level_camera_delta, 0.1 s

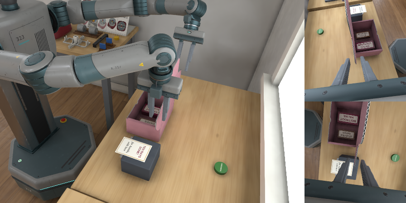R 47 559 566, 3 100 8, 94 0 -34, 35. L 157 562 871, -18 84 -51, -94 0 34, 35. Base. Camera 1564, 3 66 75, 100 -5 0

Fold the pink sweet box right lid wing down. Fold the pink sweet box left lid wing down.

R500511501500500500500 L498509494500501501500 B500500500
